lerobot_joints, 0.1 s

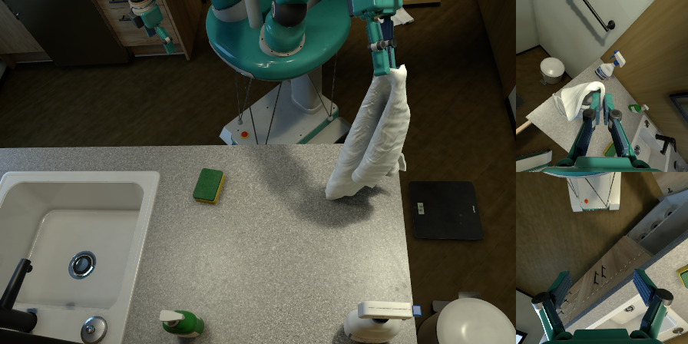R joints -42 36 77 -15 81 46, 435 59 1078, 0 0 -100, 0 100 0, 96. L joints 56 2 49 -7 64 -147, 293 717 1323, 42 63 -66, 87 -9 48, 4. Torso joints 516. Camera 701 983 1821, -22 -46 -86, -75 64 -15
{"right_j1.pos": -41.8, "right_j2.pos": 36.2, "right_j3.pos": 76.6, "right_j4.pos": -15.0, "right_j5.pos": 81.2, "right_j6.pos": 45.9, "right_grip.pos": 100, "left_j1.pos": 56.0, "left_j2.pos": 1.5, "left_j3.pos": 48.7, "left_j4.pos": -6.8, "left_j5.pos": 63.8, "left_j6.pos": -147.1, "left_grip.pos": 4, "t1.pos": 515.7}

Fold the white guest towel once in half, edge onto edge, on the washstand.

{"right_j1.pos": -41.8, "right_j2.pos": 36.1, "right_j3.pos": 76.7, "right_j4.pos": -15.0, "right_j5.pos": 81.2, "right_j6.pos": 45.9, "right_grip.pos": 100, "left_j1.pos": 55.2, "left_j2.pos": 2.1, "left_j3.pos": 48.0, "left_j4.pos": -9.6, "left_j5.pos": 63.5, "left_j6.pos": -154.6, "left_grip.pos": 5, "t1.pos": 515.7}
